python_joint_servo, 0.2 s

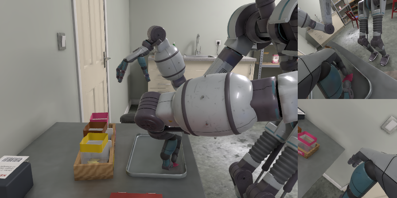R joints 52 8 -5 125 8 -115 9, 667 -189 209, 0 0 -100, 100 0 0, 119, tips 21 -14 152, 30 130 154, 6 130 155. L joints 83 64 -78 99 114 -74 -93, 567 311 6, -2 -2 -100, 46 89 -3, 7, tips 24 -37 133, 27 -74 135, 9 -54 86. Torso joints 462. Base. Camera 713 1006 418, -10 -96 -26, -99 10 0
right.servo_j([0.914, 0.135, -0.085, 2.188, 0.131, -2.007, 0.163])
right.gripper.move(0.119)
right.move_thumb(0.021, -0.014, 0.152)
right.move_index(0.030, 0.130, 0.154)
right.move_middle(0.006, 0.130, 0.155)
left.servo_j([1.450, 1.115, -1.360, 1.720, 1.982, -1.293, -1.619])
left.gripper.move(0.007)
left.move_thumb(0.024, -0.037, 0.133)
left.move_index(0.027, -0.074, 0.135)
left.move_middle(0.009, -0.054, 0.086)
torso.move(0.462)
base.move(0.000, 0.000, 0.000)

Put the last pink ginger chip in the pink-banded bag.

left.servo_j([1.468, 1.128, -1.340, 1.744, 1.992, -1.318, -1.592])
left.gripper.move(0.000)
left.move_thumb(0.024, -0.040, 0.132)
left.move_index(0.027, -0.071, 0.134)
left.move_middle(0.009, -0.054, 0.083)
